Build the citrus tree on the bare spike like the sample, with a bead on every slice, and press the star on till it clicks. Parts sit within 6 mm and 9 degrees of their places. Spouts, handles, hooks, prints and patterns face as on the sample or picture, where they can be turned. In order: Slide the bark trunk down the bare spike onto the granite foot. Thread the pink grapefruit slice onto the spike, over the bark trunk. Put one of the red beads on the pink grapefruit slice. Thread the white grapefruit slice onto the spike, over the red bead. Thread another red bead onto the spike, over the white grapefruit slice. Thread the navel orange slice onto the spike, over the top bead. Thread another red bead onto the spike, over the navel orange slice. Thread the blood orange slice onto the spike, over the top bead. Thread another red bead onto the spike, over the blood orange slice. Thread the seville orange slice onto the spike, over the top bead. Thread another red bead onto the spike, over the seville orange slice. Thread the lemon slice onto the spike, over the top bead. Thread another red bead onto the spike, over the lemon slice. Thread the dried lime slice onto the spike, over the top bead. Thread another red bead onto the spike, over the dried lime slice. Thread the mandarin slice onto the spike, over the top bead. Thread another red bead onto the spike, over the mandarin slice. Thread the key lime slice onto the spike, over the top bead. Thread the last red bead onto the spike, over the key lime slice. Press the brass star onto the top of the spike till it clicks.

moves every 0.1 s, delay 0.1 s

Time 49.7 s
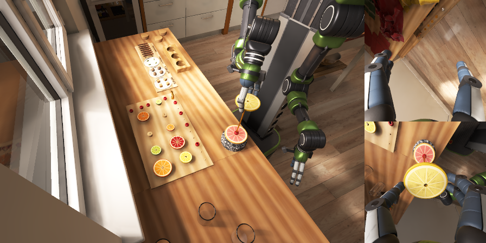C552 R561634376514598490558500582081t500450645i512548646m488549646e573645451 L636732349492589455539545580126t500575645i512426647m488426647e648680445

R500511500
R500517501
R500524501498500498500
R499532502496500495500
R499543503494500491500
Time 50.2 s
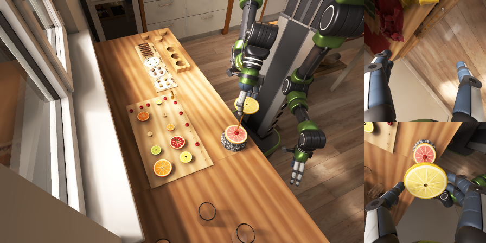C552 R561640376515598489558500582081t500450645i512548646m488549646e573649455 L636732349492589455539545580126t500575645i512426647m488426647e648680445

R499552503492500489500
R499560503493500491500
R499564502
R500565502
R501564502499500499500
